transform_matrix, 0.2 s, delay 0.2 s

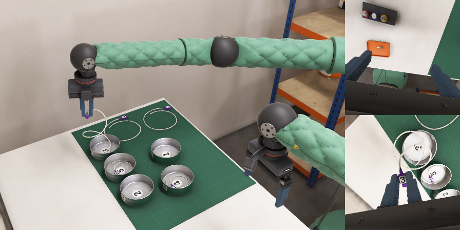R 1051 -594 196, 8 -3 -100, -95 30 -9, 14. L 776 -14 235, 0 0 -100, 0 -100 0, 110. Camera 1314 444 953, -40 -70 -60, -87 49 1
right matrix: -0.305 -0.949 0.081 1.051 -0.952 0.304 -0.029 -0.594 0.003 -0.086 -0.996 0.196; gripper: 0.014
left matrix: 1.000 -0.001 -0.002 0.776 -0.001 -1.000 0.003 -0.014 -0.002 -0.003 -1.000 0.235; gripper: 0.110

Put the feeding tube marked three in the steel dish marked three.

right matrix: -0.306 -0.952 0.018 1.039 -0.952 0.306 -0.001 -0.575 -0.004 -0.018 -1.000 0.140; gripper: 0.010
left matrix: 1.000 -0.002 -0.003 0.776 -0.002 -1.000 0.003 -0.014 -0.003 -0.003 -1.000 0.235
